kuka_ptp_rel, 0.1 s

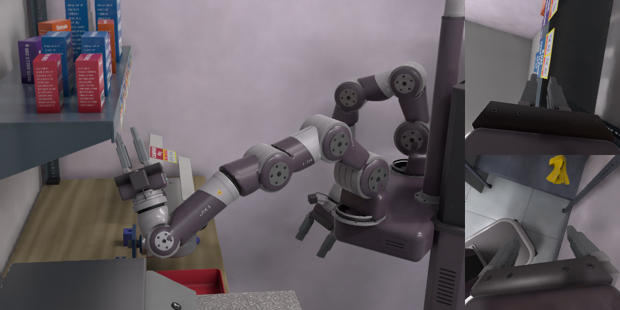R joints -10 13 85 90 145 37 -26, 309 -66 653, 31 41 -86, 91 -39 14, 94. L joints 66 49 43 29 -33 -112 102, 385 646 1163, 49 -12 86, 70 65 -31, 24. Torso joints 597. Base. Camera -482 1559 1542, 53 -79 -32, -83 -56 1

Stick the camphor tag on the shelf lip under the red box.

R: PTP_REL {A1 0.05, A2 0.02, A3 0.00, A4 -0.01, A5 -0.05, A6 0.01, A7 0.00}
L: PTP_REL {A1 0.88, A2 -7.24, A3 5.40, A4 5.31, A5 -1.81, A6 -0.05, A7 -0.24}
